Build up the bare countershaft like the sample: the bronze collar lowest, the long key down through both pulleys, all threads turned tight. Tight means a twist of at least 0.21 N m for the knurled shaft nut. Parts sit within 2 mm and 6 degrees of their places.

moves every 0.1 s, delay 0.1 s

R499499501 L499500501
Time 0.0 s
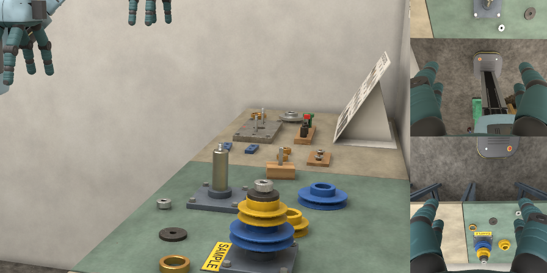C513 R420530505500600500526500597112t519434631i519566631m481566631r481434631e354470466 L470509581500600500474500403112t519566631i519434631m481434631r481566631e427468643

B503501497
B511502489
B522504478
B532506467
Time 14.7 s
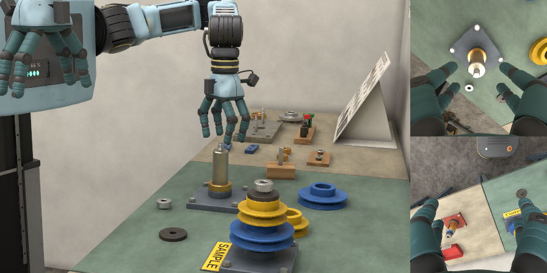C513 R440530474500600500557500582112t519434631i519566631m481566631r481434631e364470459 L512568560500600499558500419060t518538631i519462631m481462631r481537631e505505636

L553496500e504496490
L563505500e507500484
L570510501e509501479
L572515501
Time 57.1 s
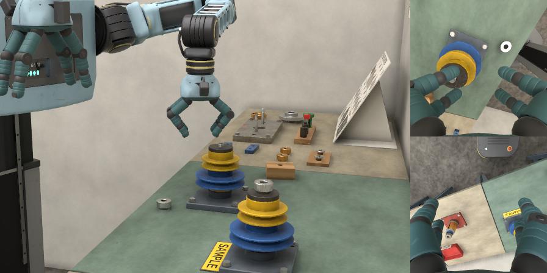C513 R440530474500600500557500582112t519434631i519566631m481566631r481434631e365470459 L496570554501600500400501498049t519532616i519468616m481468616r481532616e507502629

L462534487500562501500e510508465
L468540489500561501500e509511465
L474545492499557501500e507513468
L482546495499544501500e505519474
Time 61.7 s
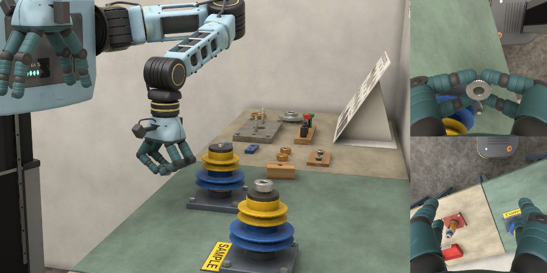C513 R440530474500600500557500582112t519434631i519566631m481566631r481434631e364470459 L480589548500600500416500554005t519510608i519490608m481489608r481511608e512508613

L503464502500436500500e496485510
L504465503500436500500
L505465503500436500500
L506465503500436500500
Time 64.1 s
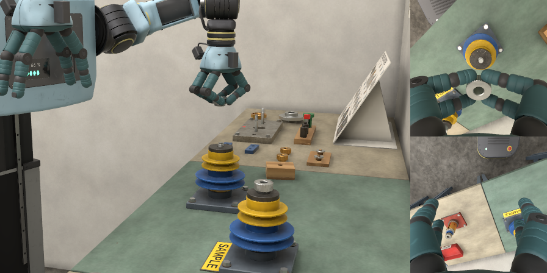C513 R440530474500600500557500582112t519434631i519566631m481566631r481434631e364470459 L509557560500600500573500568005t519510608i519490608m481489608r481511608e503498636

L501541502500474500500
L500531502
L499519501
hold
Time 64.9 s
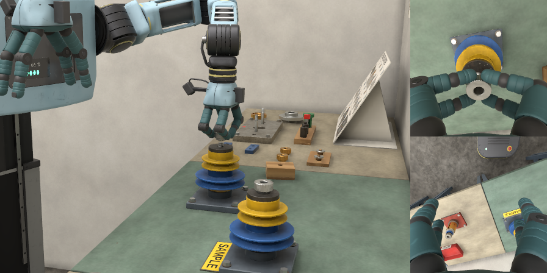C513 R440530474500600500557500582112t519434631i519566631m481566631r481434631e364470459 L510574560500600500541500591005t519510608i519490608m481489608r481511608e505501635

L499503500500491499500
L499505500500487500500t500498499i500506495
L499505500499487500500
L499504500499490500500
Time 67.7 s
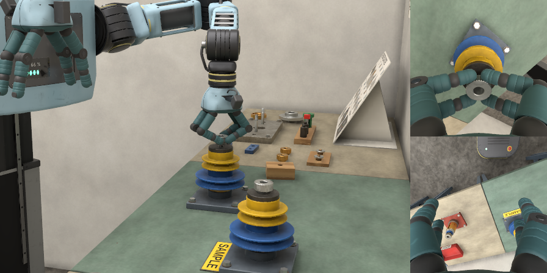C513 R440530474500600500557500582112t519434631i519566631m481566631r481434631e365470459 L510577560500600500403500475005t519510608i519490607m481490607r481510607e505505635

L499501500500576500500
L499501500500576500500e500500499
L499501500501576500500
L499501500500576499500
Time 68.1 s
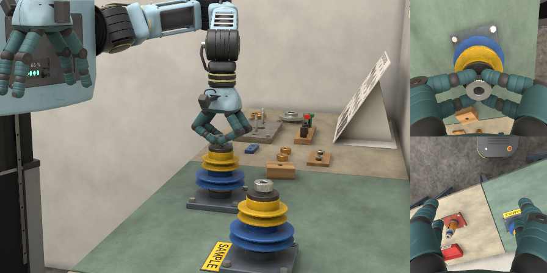C513 R440530474500600500557500582112t519434631i519566631m481566631r481434631e365470459 L510577560500600500418500557005t519510608i519490607m481490607r481510607e505505635

L499501500500572500500
L499501500500551500500
L499501500501528500500
hold
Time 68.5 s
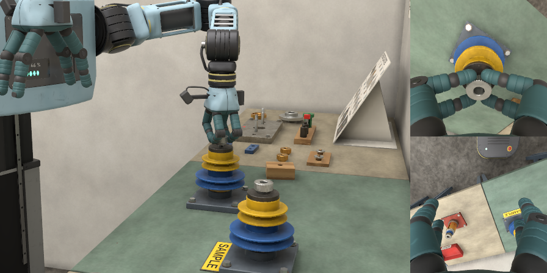C513 R440530474500600500557500582112t519434631i519566631m481566631r481434631e365470459 L510577560500600499476501597005t519510608i519490607m481490607r481510607e505506635

hold
L499501500500502500500
hold
hold
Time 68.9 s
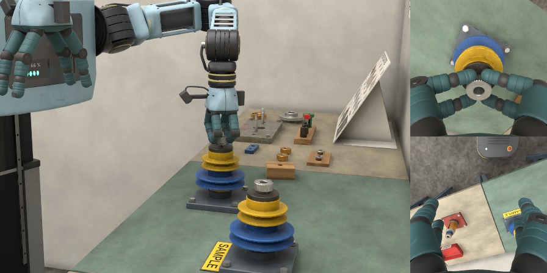C513 R440530474500600500557500582112t519434631i519566631m481566631r481434631e365470459 L510577560500600500482500598005t519510608i519490607m481490607r481510607e505506635

Lt500497498i500506496m500503499r500495498
L499499500500500500500
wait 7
L499500500500498500500t500498499i500504497m500503499r500496498
L499501500501492500500t500499499i500501499m500501499r500499499
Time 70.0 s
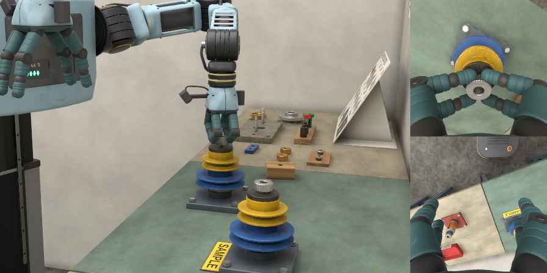C513 R440530474500600500557500582112t519434631i519566631m481566631r481434631e364470459 L510577560500600499482501598005t519510608i519490607m481490608r481511608e505506635

L499501500501472500500t500501500i500499500m500499500r500501500
L499501500501450500500t500503500i500496500m500496500r500504500
L499501500500433500500t500504500i500495500m500495500r500505500e501500497
L499501500500425500500i500496500
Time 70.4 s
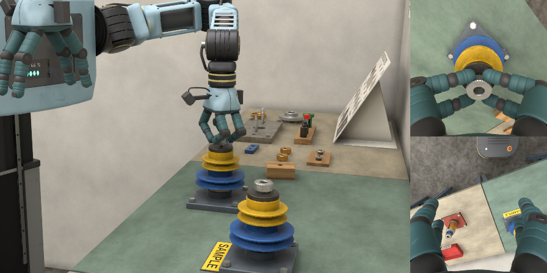C513 R440530474500600500557500582112t519434631i519566631m481566631r481434631e364470459 L510577560500600501449500586009t519513608i519488608m481488607r481513608e506506635

L499501500500423500500t500502500e500496500
L499500500500423500500
L499499500500423500500
L499499501500423500500
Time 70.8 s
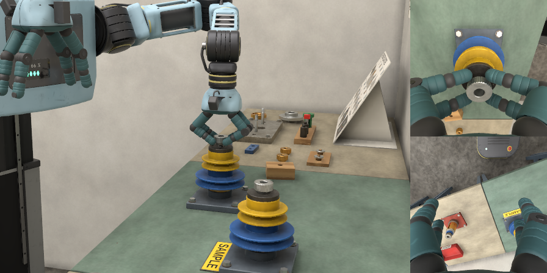C513 R440530474500600500557500582112t519434631i519566631m481566631r481434631e364470459 L510577560500600501401499515015t519516608i519485608m481484608r481516608e506505634

L499499501500422500500e500499500
L499500501500422499500
L499500500500423499500
L498500500500423500500e500498500
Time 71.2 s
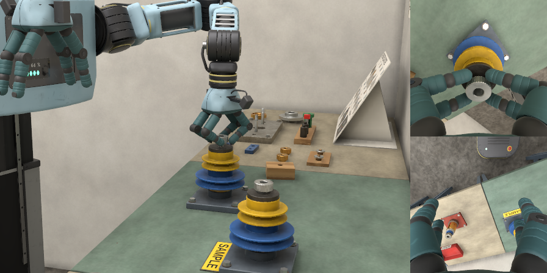C513 R440530474500600500557500582112t519434631i519566631m481566631r481434631e364470459 L510577560499600500427500432015t519516608i519484608m481484608r481516608e506505634

L499499500499423500500
L499499501500423500500
L499499501500423500500e500499498
L499500501500422500500
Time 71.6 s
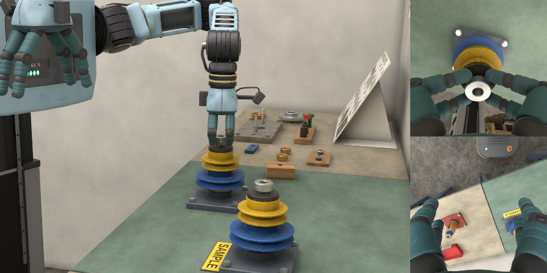C513 R440530474500600500557500582112t519434631i519566631m481566631r481434631e364470459 L510577560499600500507500400015t519516608i519484608m481484608r481516608e505505635

L499500500500422500500t500501501i500499501m500500501r500500501
L499500500500422500500m500499501e500497498
L499499500500423500500r500501501
L499499500500423500500
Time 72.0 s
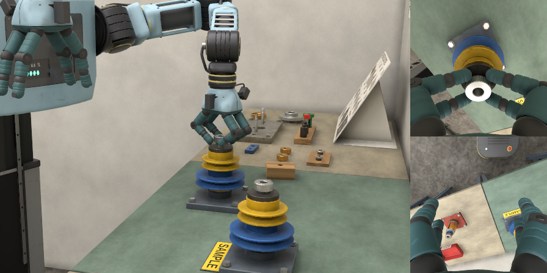C513 R440530474500600500557500582112t519434631i519566631m481566631r481434631e364470459 L510577560500600499582500443017t519516609i519484608m481484608r481516609e505505635

L499499501500423500500e500497498
L499500501500423500500
L499500500500423500500
L499500500500423500500
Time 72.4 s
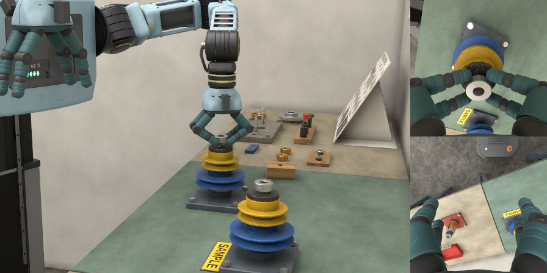C513 R440530474500600500557500582112t519434631i519566631m481566631r481434631e364470459 L510577560500600500596500528017t519516609i519484609m481483608r481517609e505504635

L499499500500422500500e501498497
L499499501500426500500
L499499501500447500500
hold
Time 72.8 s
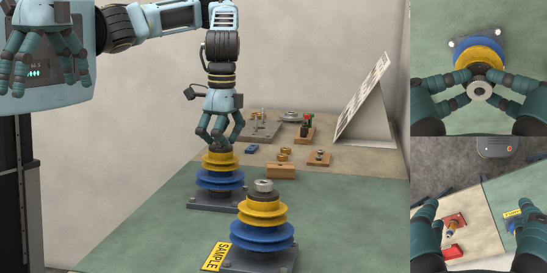C513 R440530474500600500557500582112t519434631i519566631m481566631r481434631e364470459 L510577560501600500540499592017t519516609i519484609m481483608r481517609e505504634

hold
L499500500499497500500
hold
hold
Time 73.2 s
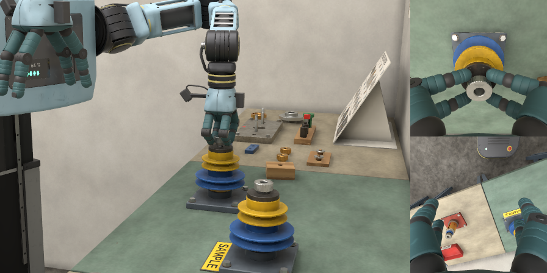C513 R440530474500600500557500582112t519434631i519566631m481566631r481434631e364470459 L510577560500600500525500597017t519516609i519484609m481483608r481517609e505504634

L499499501500500500500
L499499501500502500500t500495500i500504501m500504501r500495500
L499499500500504500500
L499500500500511500500t500495500i500505500m500505500r500495500
L499500500500520500500t500501500i500505500m500505500r500501500e500497498
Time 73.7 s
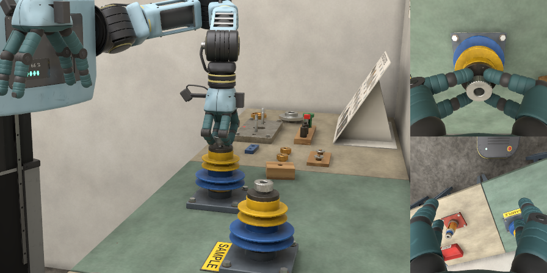C513 R440530474500600500557500582112t519434631i519566631m481566631r481434631e364470459 L510577560500600500528500596010t519513610i519487609m481486609r481514609e505504634

L499500500500535500500i500503500m500501500r500501500
L499499500500551500500t500498498i500503498m500502498r500496498
L500500501500564500500t500494497i500505496m500505496r500492496
L500500501500571499500t500493496i500507494m500507494r500490494e500499500
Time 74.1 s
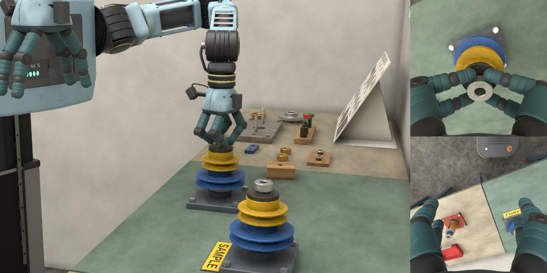C513 R440530473500600500557500582112t519434631i519566631m481566631r481434631e364470459 L509577560500600500566500575008t519513609i519489609m481488609r481514609e505504634

L500499500500574499500
L499499500500575499500m500506496
L499499500501575500500
L499499500501575500500
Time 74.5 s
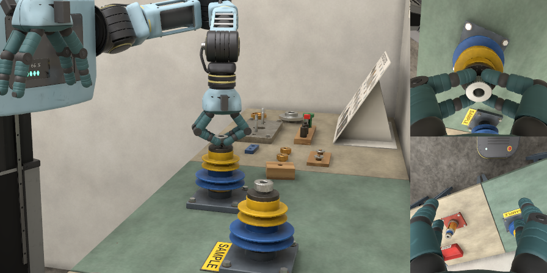C513 R440530474500600500557500582112t519434631i519566631m481566631r481434631e364470459 L510577560500600499600500501005t519511608i519490608m481490608r481511608e505504635

L499499500500575500500e500498500
L499499500500575500500
L499498500500575500500
L499498500500575500500
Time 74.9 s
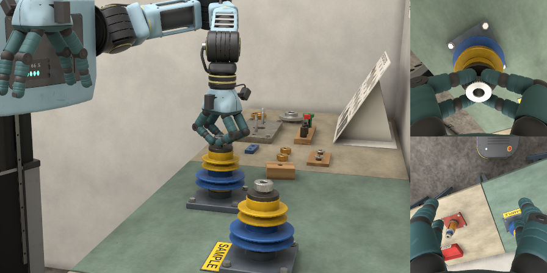C513 R440530474500600500557500582112t519434631i519566631m481566631r481434631e364470459 L510577560500600500565500424005t519510608i519490608m481490608r481511608e505505635

L499499500500575500500
L499499500500575500500e501501499
L499499500500575500500
L499499500500574500500
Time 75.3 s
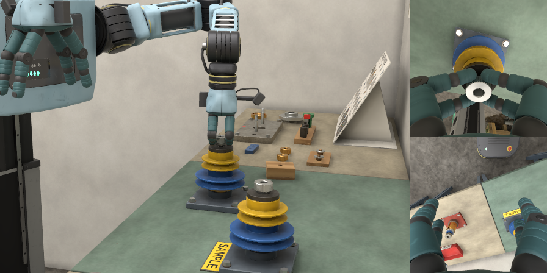C513 R440530474500600500557500582112t519434631i519566631m481566631r481434631e364470459 L510577560499600500485500401005t519510608i519490608m481490608r481511608e505506635

L499499500499574500500e500500498
L499498500500575500500
L499498500500575500500
L499499500500575500500e500498499
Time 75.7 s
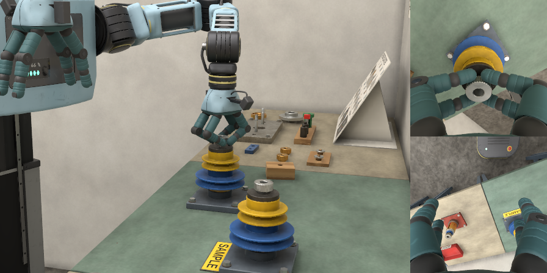C513 R440530474500600500557500582112t519434631i519566631m481566631r481434631e364470459 L510578560500600500415500447005t519510608i519490608m481490608r481511608e506506635

L499499500500575500500
L499498500500575500500
L499498500500575500500
L499499500500575500500e501501498
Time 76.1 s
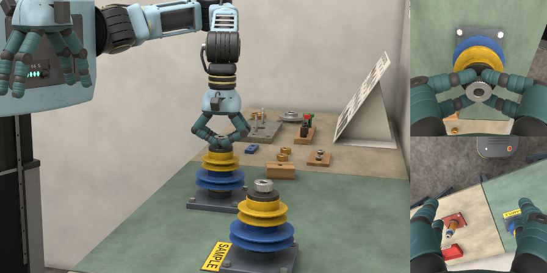C513 R440530474500600500557500582112t519434631i519566631m481566631r481434631e364470459 L510578560500600500405500531005t519510608i519490608m481490608r481511608e506506635

L499499500500575500500
L499498500500575500500
L499498500500562500500
L499498500500539500500e500498498
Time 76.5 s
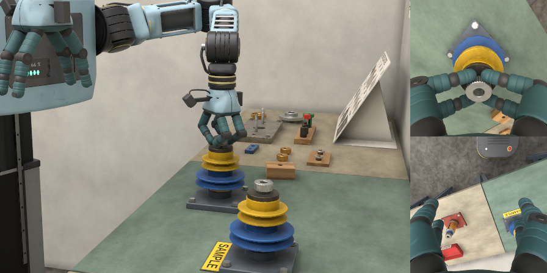C513 R440530474500600500557500582112t519434631i519566631m481566631r481434631e364470459 L510578560500600500461500592005t519510608i519490608m481490608r481511608e506506635

hold
hold
hold
hold
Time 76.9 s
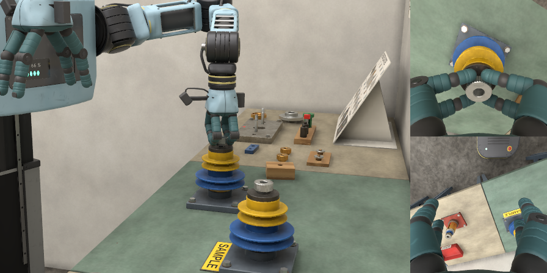C513 R440530474500600500557500582112t519434631i519566631m481566631r481434631e364470459 L510578560500600500484500599005t519510608i519490608m481490608r481511608e506506635

L499498500500498500500t500497498i500505497m500504497r500495497
L499498500500492500500t500499499i500502499m500501499r500498499
L499498500500472500500t500501500i500499500m500499500r500501500
L499498500500450500500t500503500i500497500m500497500r500503500
L499499500500433500500t500504500i500495500m500496500r500505500e500497498
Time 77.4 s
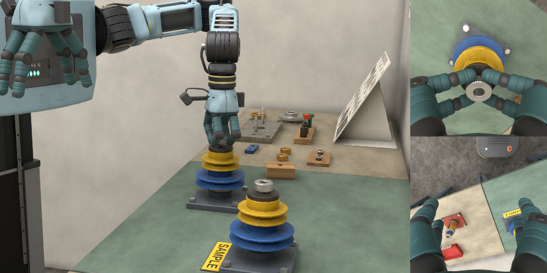C513 R440530474500600500557500582112t519434631i519566631m481566631r481434631e364470459 L510578560500600500474500596007t519511608i519489609m481489608r481512609e506506635

L499499500500426500500r500504499
L499499500500423500500t500502499
L499499500500422500500
L499499501500422500500r500501500e500498500
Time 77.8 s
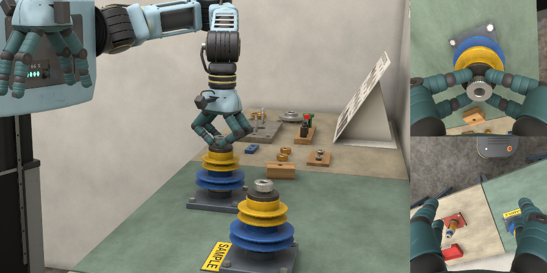C513 R440530474500600500557500582112t519434631i519566631m481566631r481434631e364470459 L510577560500600500412500548015t519515608i519485609m481485608r481516608e506506634

L499499501500422500500
L498499501500423500500
L498499500500423500500
L499499500500423500500r500499500e500497501
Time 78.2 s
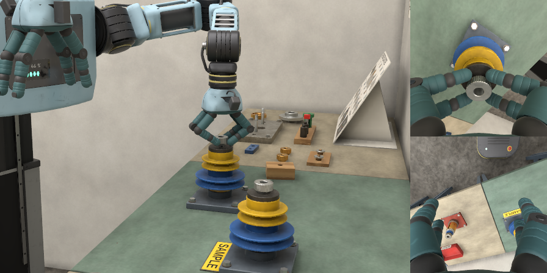C513 R440530474500600500557500582112t519434631i519566631m481566631r481434631e364470459 L510577560500600500408500461016t519516608i519484609m481485608r481517608e505505634

L499499500500422500500
L499499501500422500500m500500499
L499500501500422500500
L499500500500423500500e500498499
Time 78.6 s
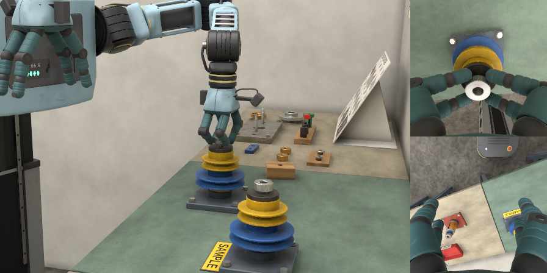C513 R440530474500600500557500582112t519434631i519566631m481566631r481434631e364470459 L510577560499600500473500404016t519516608i519484609m481484608r481516608e505505635

L499499500500423500500
L499499500500423500500t500500501i500499500m500499501r500501501
L499499501500422500500e500497498
L499499501500422500500
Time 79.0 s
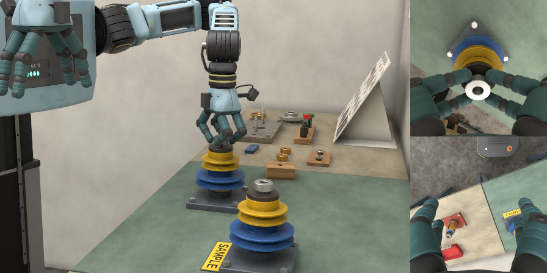C513 R440530474500600500557500582112t519434631i519566631m481566631r481434631e364470459 L510577560500600499558500418016t519516608i519484609m481484608r481516608e505505635

L499499500500422500500t500501500
L499499500500423500500t500501500
L499499500500423500500m500499501e501498496
L499499501500423500500
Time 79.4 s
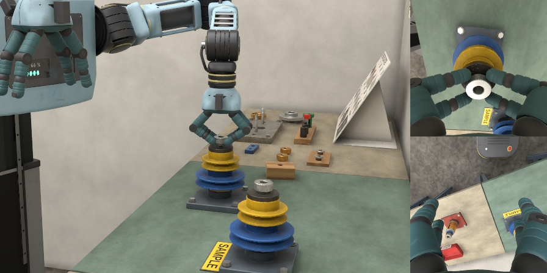C513 R440530474500600500557500582112t519434631i519566631m481566631r481434631e364470459 L510577560500600499600500495018t519517609i519483609m481484608r481517609e505505635

L499499501500422500500
L499500501500422500500e500497498
L499500500500426500500
L499499500500447500500
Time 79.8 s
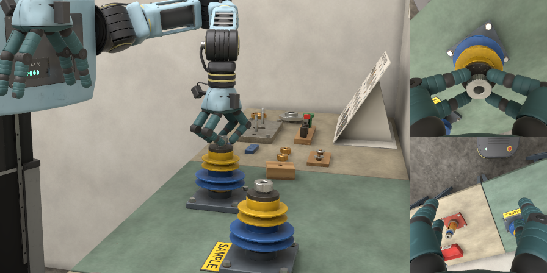C513 R440530474500600500557500582112t519434631i519566631m481566631r481434631e364470459 L510577560501600500566500575018t519517609i519483609m481483609r481517609e505504634

hold
hold
hold
hold
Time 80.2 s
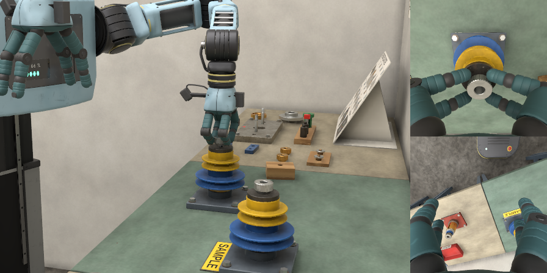C513 R440530474500600500557500582112t519434631i519566631m481566631r481434631e364470459 L510577560500600501526499596018t519517609i519483609m481483609r481517609e505504634

hold
L499500501500503500500t500495500i500505500m500505500r500495500
L499500501500507500500
L499500500500515500500i500505500m500505500r500495500
L499499500500526500500t500501500i500505500m500505500r500501500
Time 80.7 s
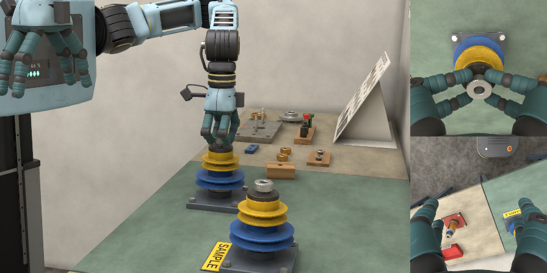C513 R440530474500600500557500582112t519434631i519566631m481566631r481434631e364470459 L510577560500600501529499596012t519514609i519486609m481486609r481514609e505504634

L499499500500543500500t500499500i500501499m500501499r500498499e500499500
L499500500500558500500t500497499i500504497m500504497r500495497
L499500501500568500500t500495497i500506495m500506495r500491495
L499500500500573500500t500495496i500507494m500507494r500491494e500499501
